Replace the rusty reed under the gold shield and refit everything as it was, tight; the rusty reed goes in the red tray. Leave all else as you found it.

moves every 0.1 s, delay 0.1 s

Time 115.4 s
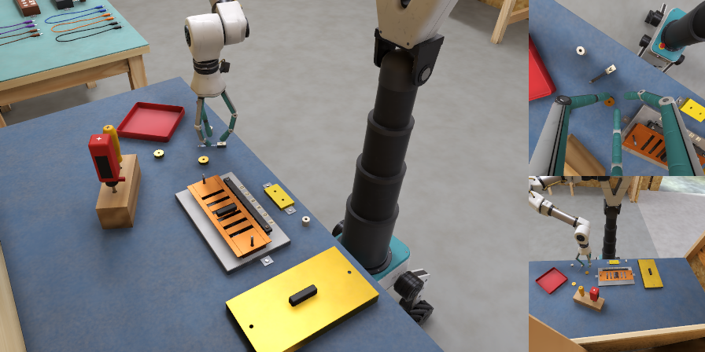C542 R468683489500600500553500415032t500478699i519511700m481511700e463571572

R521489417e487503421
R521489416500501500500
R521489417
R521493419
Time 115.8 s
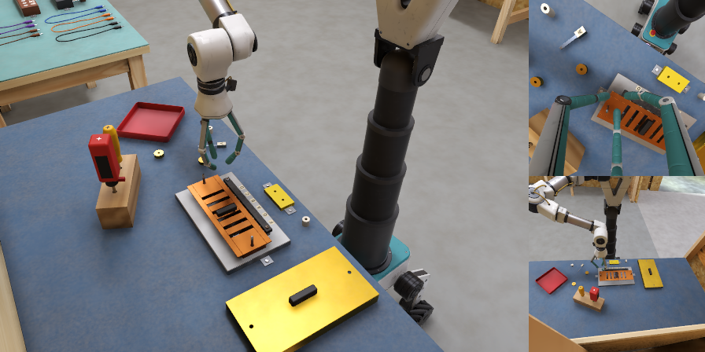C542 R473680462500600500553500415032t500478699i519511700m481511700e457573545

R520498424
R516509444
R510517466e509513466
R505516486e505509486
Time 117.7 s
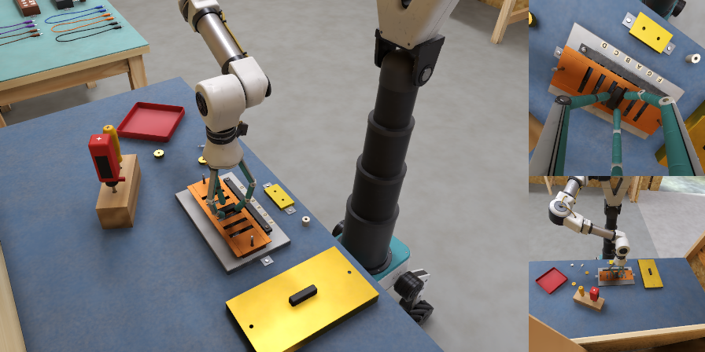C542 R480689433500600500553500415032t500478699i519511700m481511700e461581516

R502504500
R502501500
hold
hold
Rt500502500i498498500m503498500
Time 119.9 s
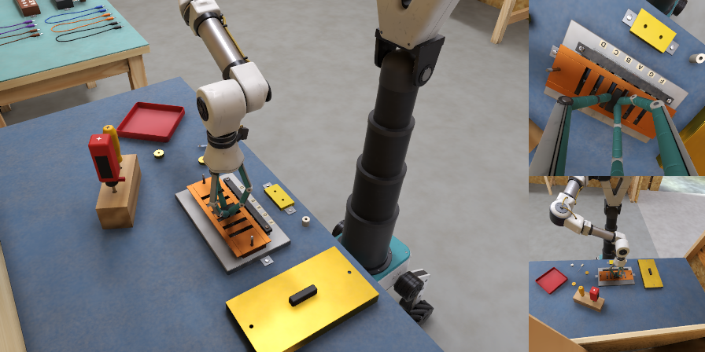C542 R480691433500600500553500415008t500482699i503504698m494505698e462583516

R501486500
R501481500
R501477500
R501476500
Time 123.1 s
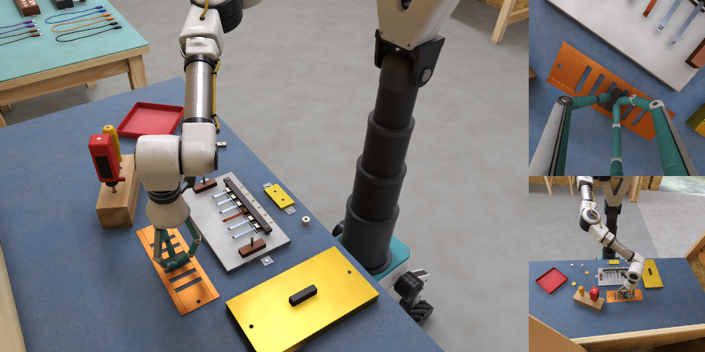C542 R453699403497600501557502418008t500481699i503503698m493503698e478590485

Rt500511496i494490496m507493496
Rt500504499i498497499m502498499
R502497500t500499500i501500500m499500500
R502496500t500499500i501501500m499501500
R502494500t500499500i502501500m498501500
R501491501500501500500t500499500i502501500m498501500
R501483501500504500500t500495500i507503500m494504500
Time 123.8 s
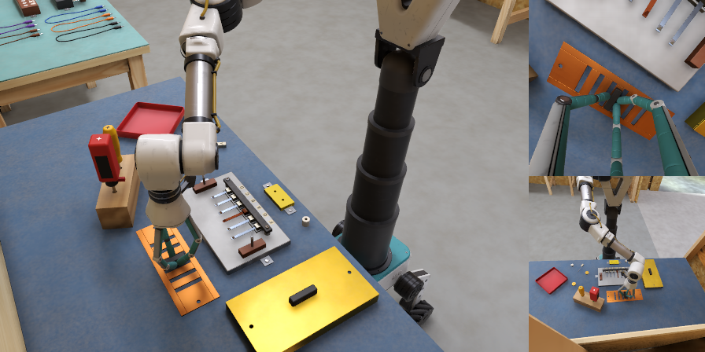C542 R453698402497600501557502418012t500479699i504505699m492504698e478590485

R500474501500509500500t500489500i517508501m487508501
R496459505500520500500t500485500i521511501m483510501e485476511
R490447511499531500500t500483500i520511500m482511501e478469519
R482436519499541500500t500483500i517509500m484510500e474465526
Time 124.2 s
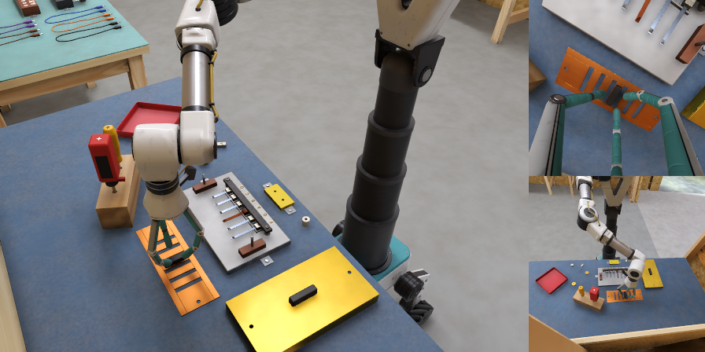C542 R453689403497600501546502411049t500464699i524515700m475514699e473583489

R477433525499546499500i512506500m488507500e474464531
R474431528499548499500t500497500e476465533
R473431529499548499500t500502500e478464531
R473430528499548499500t500504500i501501500
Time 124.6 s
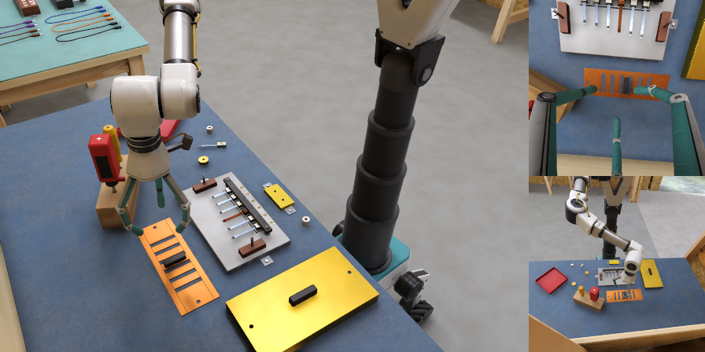C542 R446671410498600500504500400080t500450699i538522700m461522699e466574497

R472431529500549499500
R470432530500549499500
R467437534500549499500
R460449539500549500500e490476530
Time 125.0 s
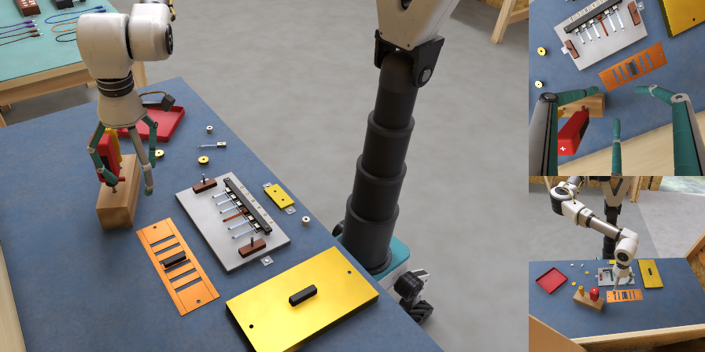C542 R435646420499600500446500416078t500454699i539523700m461522699e460560510

R454463546500550500500e492481533
R451479548500550500500e493489531
R454492546500549499500e495497528
R467505534500541499500e496505517
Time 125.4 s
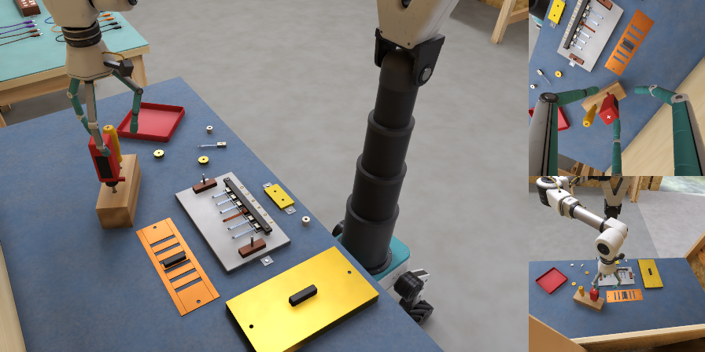C542 R423635433499600500413499450078t500454699i539523700m461522699e458556519

R481513520500531500500e498508509
R494513508500519500500
hold
R501503500
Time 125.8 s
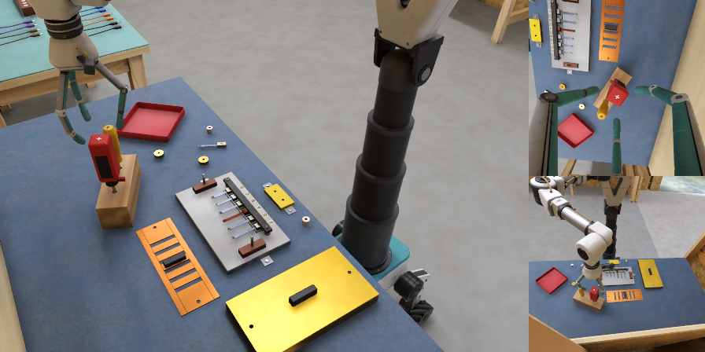C542 R414638442501600500401501488078t500454699i539523700m461522699e457557524

hold
hold
hold
hold
hold
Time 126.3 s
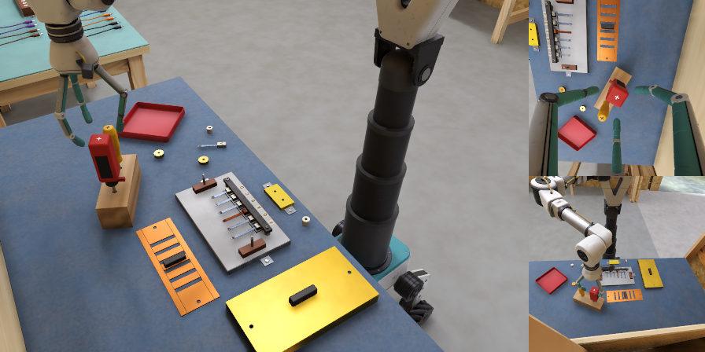C542 R414639442500600500400500491078t500454699i539523700m461522699e457558523

hold
R502509500
R502522500
R502539500500499501500
R502550500
R502557500
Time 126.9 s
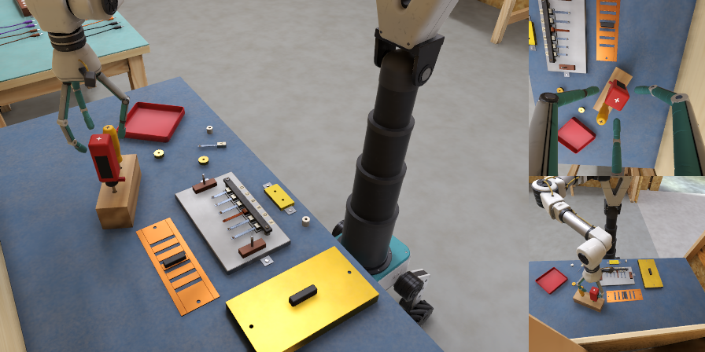C542 R414645442500600500400500491078t500454699i539523700m461522699e457561523

R502558501
R502551501
R502542500
R502533500
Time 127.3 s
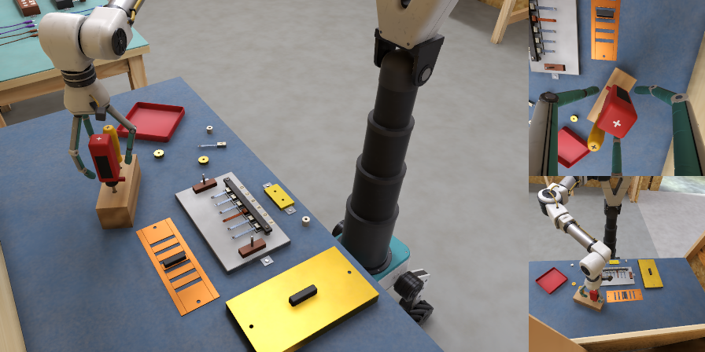C542 R414664442500600500401500490078t500454699i539523700m461522699e458570521

R501526500
R502517500
hold
hold
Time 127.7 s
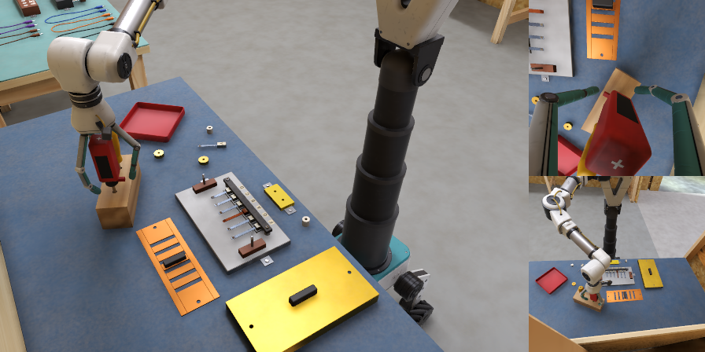C542 R414673442500600500401500490078t500454699i539523700m461522699e459576519

hold
hold
Rt500503500i498499500m502499500
Rt500508500i493496500m507496500
Rt500512500i490494500m510494500
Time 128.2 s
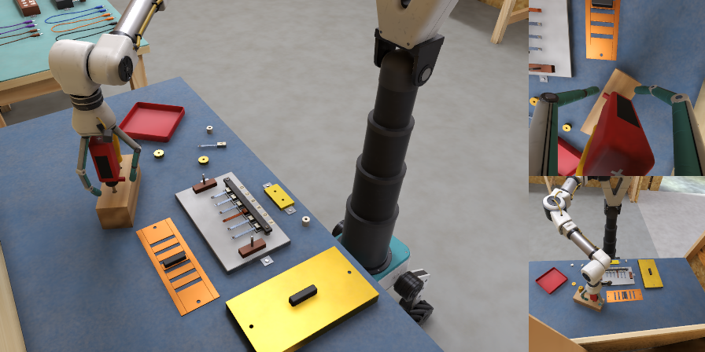C542 R414674442500600500401500490075t500456699i538522700m462522699e459576519

Rt500512500i490494500m510494500
Rt500512500i489494500m510494500
Rt500498500i489494500m510494500
Ri489494500m510494500
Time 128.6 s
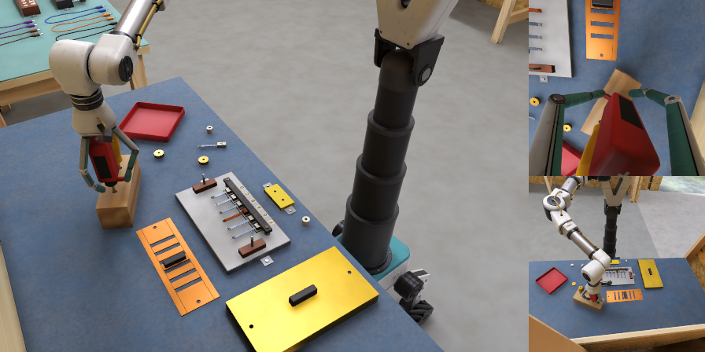C542 R414674442500600500401500490049t500468700i526515700m474515699e459576519

Rt500504499i499499499m501500499
Rt500514498i493496497m507496497
Rt500521496i483491493m517491493
Rt500523494i477487491m523487491
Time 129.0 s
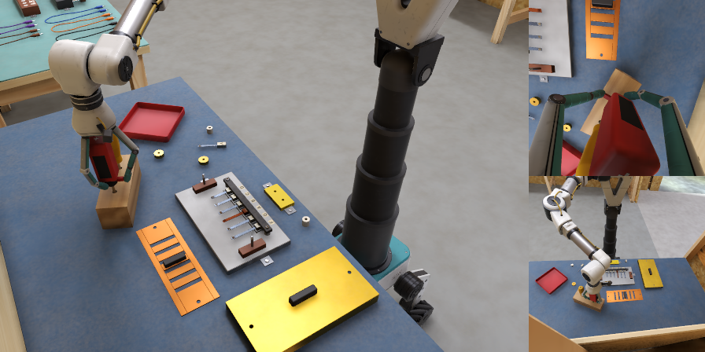C542 R414674442500600500401500490037t500469699i519511699m480511699e459576519

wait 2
Rt500514496
hold
R501496500
hold
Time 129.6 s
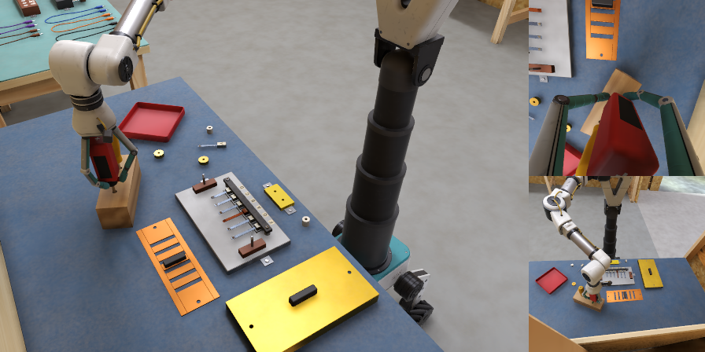C542 R414674442500600500401500490029t500478698i517509698m482509698e459576519

hold
R502495500t500507498i489494496m511495496
R502494500t500501500i499500500m501500500
R502493500t500499500i501500500m499500500
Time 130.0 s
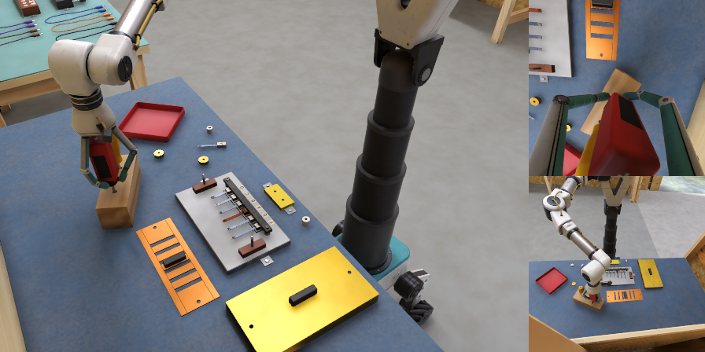C542 R414674442500600500401500490030t500477698i518510699m481510698e459576519

R502493500t500498500i501501500m499500500
R501493500t500498500i501501500m499501500
R499493500t500498500i501501500m499501500
R498493500t500491501i510506500m492506500
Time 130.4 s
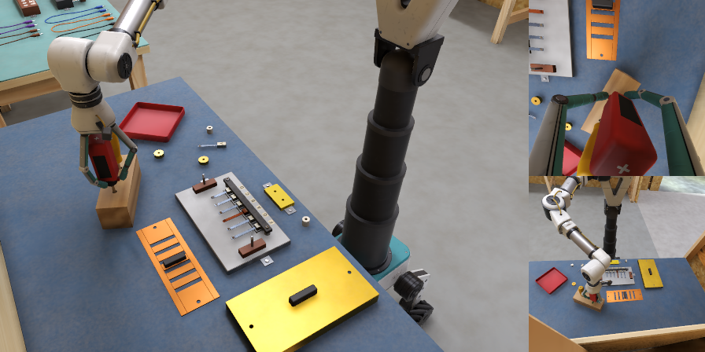C542 R414673442500600500401500490036t500475698i521511699m478511699e459575520

R497493500t500485501i516511500m485511500
R498494500t500481501i521515499m479515500
R498495500t500482501i517511500m483511500
R498495499t500485500i511506500m489506500
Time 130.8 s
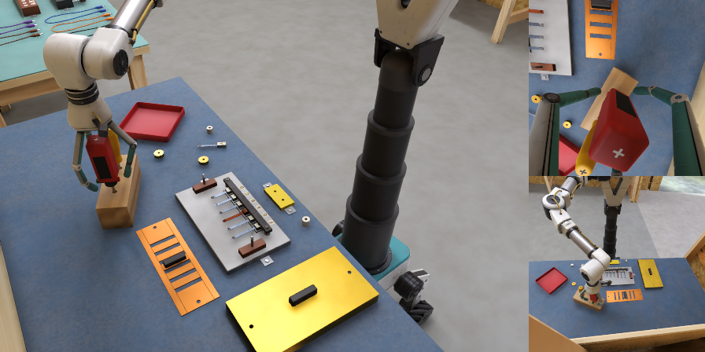C542 R412671442500600500401500490080t500455699i541524699m459524699e459575519

R497495499t500493500
R497495499
R497494500
R498494500
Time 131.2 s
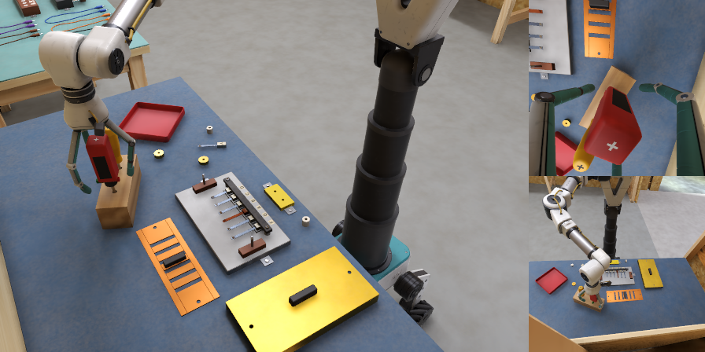C542 R411670442500600500401500490098t500445699i548528699m452527699e459574518

R497494500
R498495500t500499500
R497495499
R498494499
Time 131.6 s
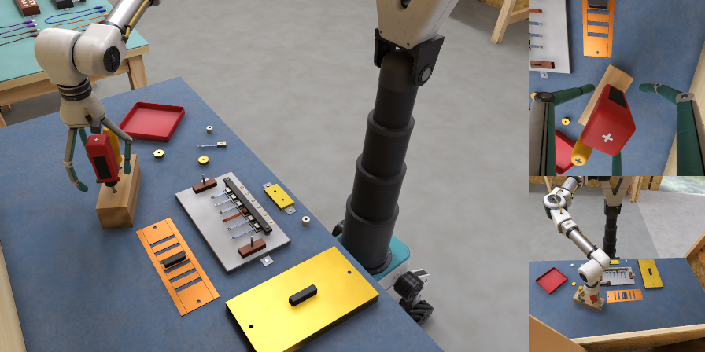C542 R409668442500600500401500490098t500445699i548528699m452527699e459574517

R498494499
R499495500
hold
hold
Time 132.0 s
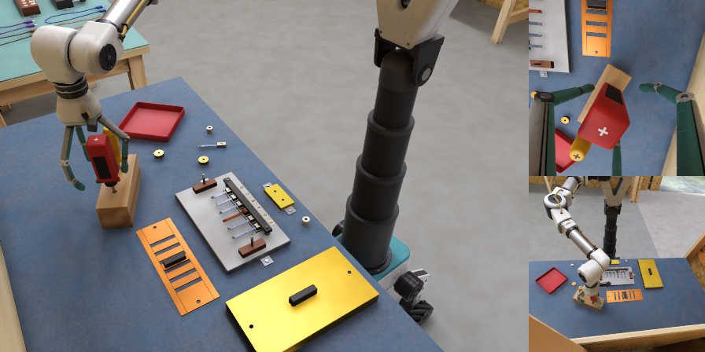C542 R408667442500600500401500490098t500444699i548528699m452527699e459574517

hold
hold
hold
R502499500
R502500500
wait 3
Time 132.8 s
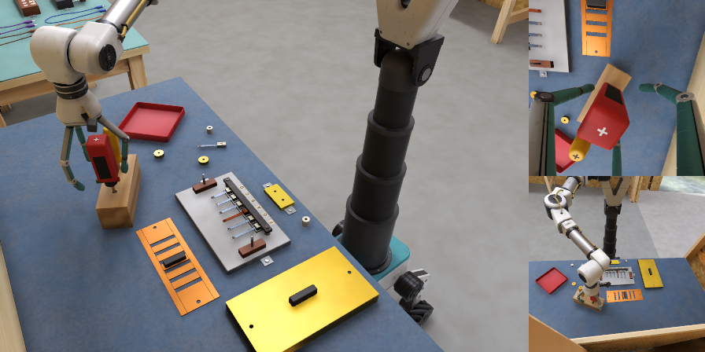C542 R408668442500600500401500490098t500444699i548528699m452527699e459574516

hold
Rt500505500i495497500m505497500
hold
Rt500505500i495497500m505497500
Rt500505500i495497500m505497500
Rt500505500
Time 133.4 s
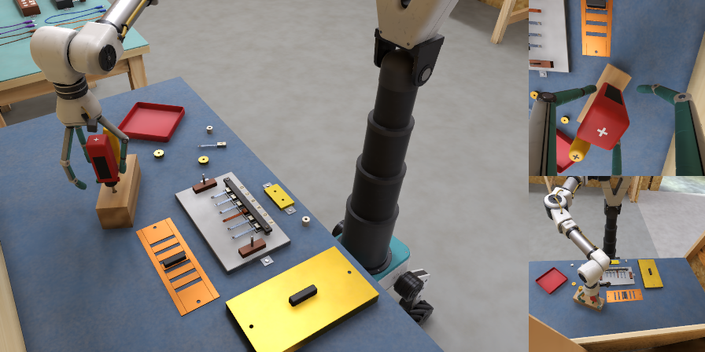C542 R408668442500600500401500490086t500450699i542524699m458524699e460574516

Rt500505500i496498500m504498500
Rt500505500i496498500m504498500
Rt500501500i496498500m504498500
Rt500499500i496498500m504498500
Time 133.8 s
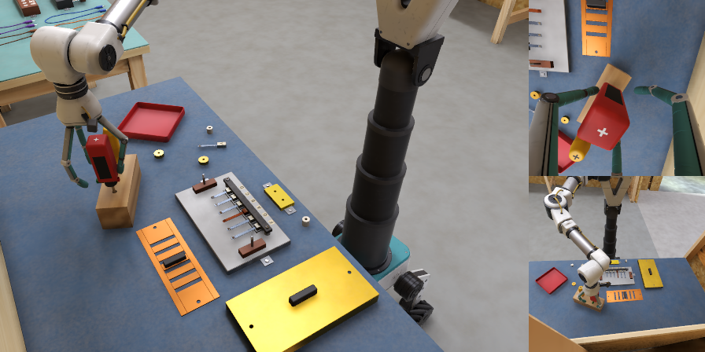C542 R408668442500600500401500490076t500455700i538522699m462522699e460574516

Rt500499500i496498500m504498500
Ri496497500m504498500
Ri496497500m504498500
Ri496498500m504498500
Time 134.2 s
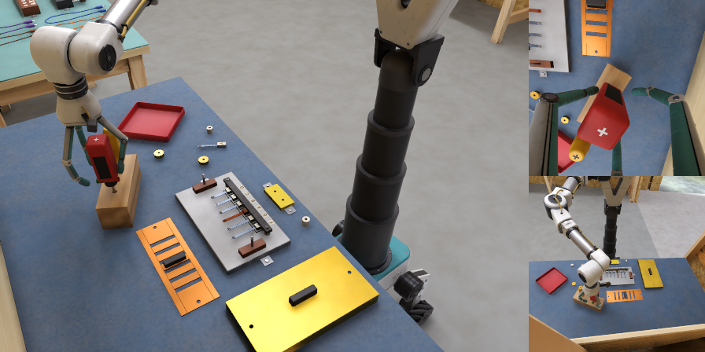C542 R408668442500600500401500490069t500454700i533519699m467519699e460574517

Ri496498500m504498500
Ri496498500m504497500
Ri496498500m504497500
Ri496498500m504498500
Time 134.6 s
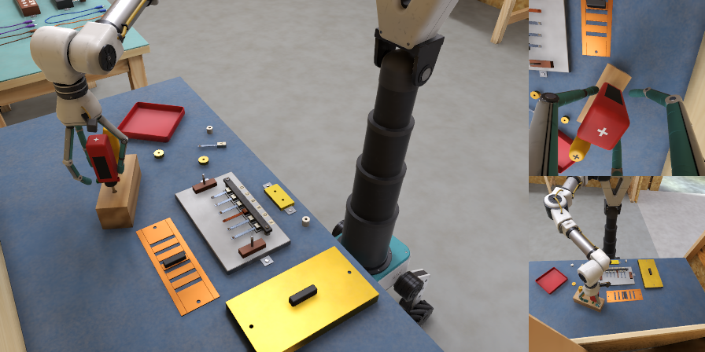C542 R408668442500600500401500490061t500454700i528516699m472516699e460574517

Ri496498500m504498500
Ri496498500m504498500
Ri496498500m504498500
Ri496498500m504498500
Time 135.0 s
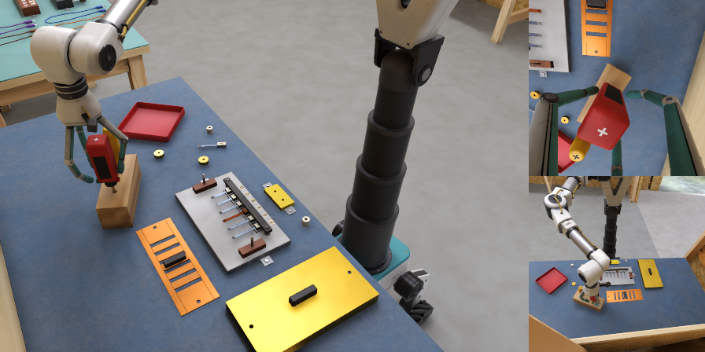C542 R408668442500600500401500490053t500454700i523514699m477513699e460574517

Ri496497500m504498500
Ri497497500m503498500
Ri496498500m503498500
Ri496498500m503498500
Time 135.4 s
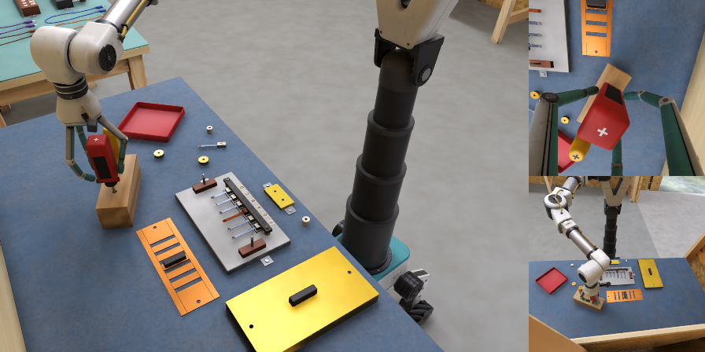C542 R408668442500600500401500490046t500454700i518510699m482511699e460574517

Ri496498500m503498500
Ri496498500m503498500
Ri496498500m503498500
Ri496498500m503498500
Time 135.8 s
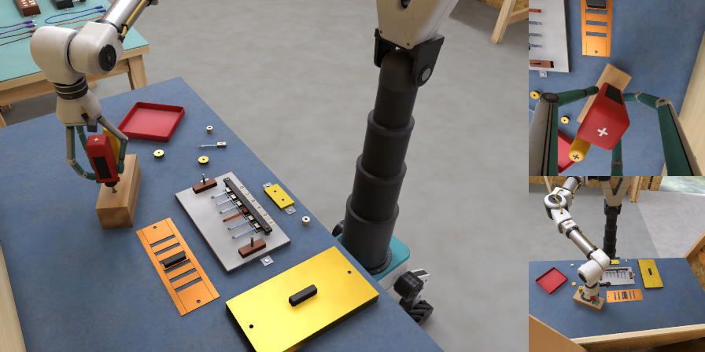C542 R408668442500600500401500490039t500454700i513508699m486508699e460574517

Ri496497500m503498500
Ri496497500m504498500
Ri496497500m504498500
Ri495496500m504497500
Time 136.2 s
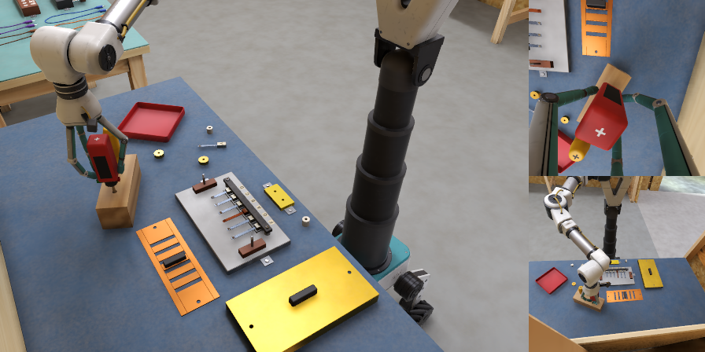C542 R408668442500600500401500490034t500453700i509506700m490506699e459574516

Ri495496499m504497500
Rt500501500i494496499m500499500
Rt500518497i481488490m518489491
Rt500535492i462477476m537478477
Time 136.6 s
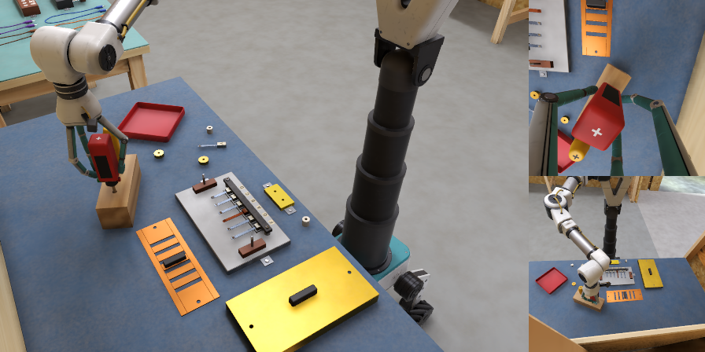C542 R408668442500600500401500490027t500453699i504504700m494504699e460574517

Rt500549485i451469462m549472464
Rt500547486i453469463m547472465
Ri453469463m547471465
hold
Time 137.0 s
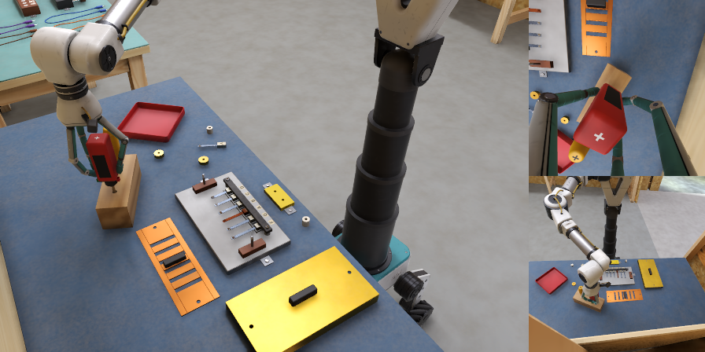C542 R408668442500600500401500490024t500457698i502506699m496505698e460574517

hold
hold
hold
R502496500
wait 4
R502488500
R502480500
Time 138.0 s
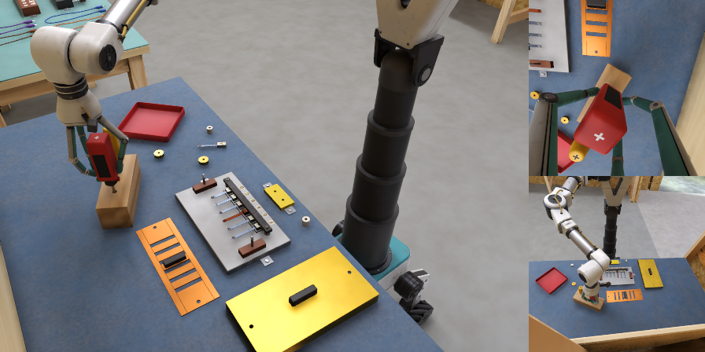C542 R408668442500600500401500490024t500457698i502506699m496505698e459574517

R502471500
R502467501
R502465501
R502465500
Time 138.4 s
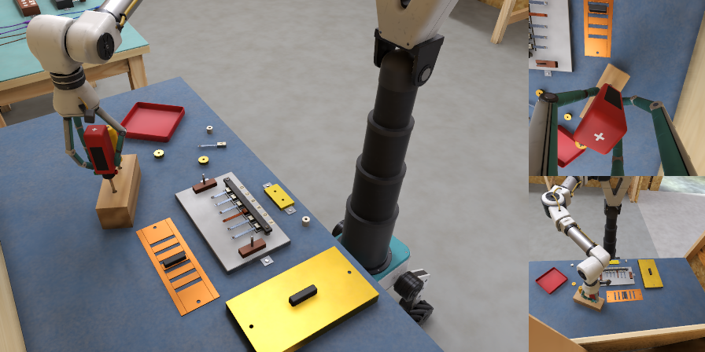C542 R408660442499600500401499490024t500457698i502506699m496505698e458569519

R503468500
R503471499
R503479500
hold
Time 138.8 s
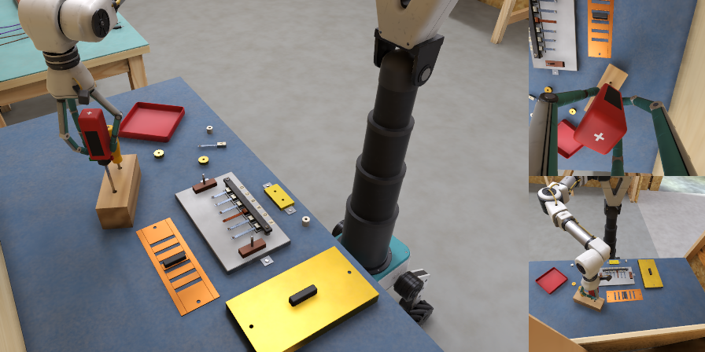C542 R408650442499600500401499490024t500457698i502506699m496505698e458566520

hold
hold
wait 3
R502499500
hold
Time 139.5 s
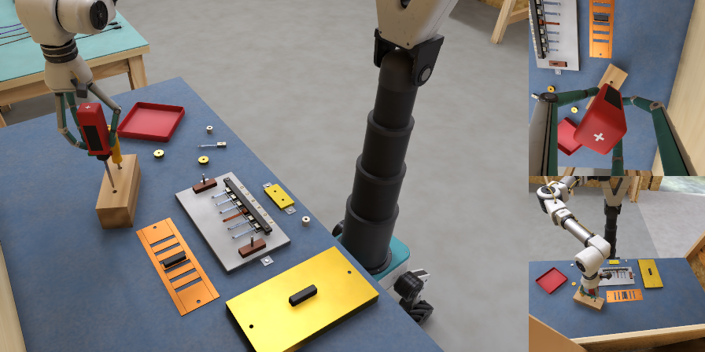C542 R408649442499600500401499490024t500457698i502506699m496505698e458565520

hold
hold
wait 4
R510493503
R521489506
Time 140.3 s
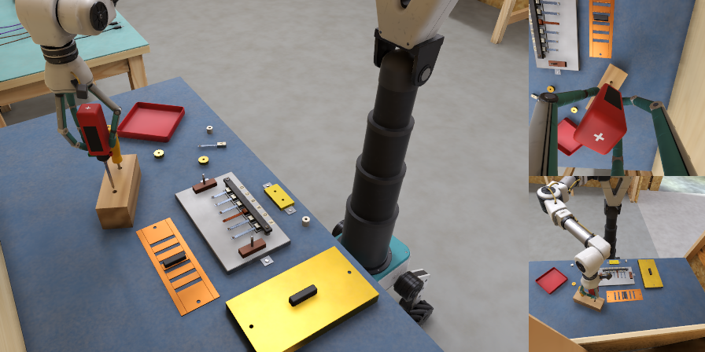C542 R408649442499600500401499490024t500457698i502506699m496505698e458566520

R540487512
R558489518
R572492523501500500500e496496547
R579495525e497496543
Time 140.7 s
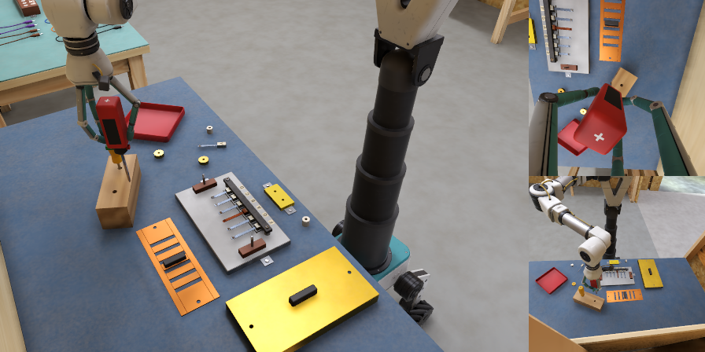C542 R421646445499600500401499490024t500457698i502506699m496505698e457564529

R582498525
R583501525
R583502525
R582503525e502505523
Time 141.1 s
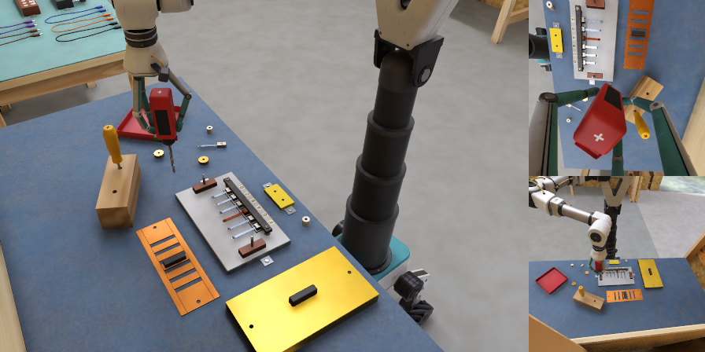C542 R449646454498600500401498490024t500457698i502506699m496505698e456564545

R576509523e502506518
R566516520501500500500e502510511
R545523513e502513505
R526525507e502515502
